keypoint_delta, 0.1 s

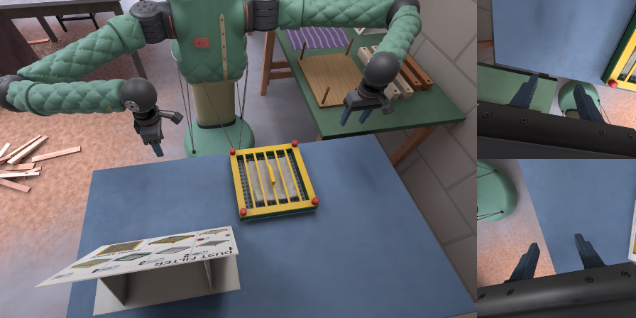R -252 650 486, 0 100 0, 15 0 -99, 60. L 401 652 594, 0 100 0, -99 0 -16, 60. Base. Camera 833, 0 83 55, 100 0 0

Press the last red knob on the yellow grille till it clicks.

done
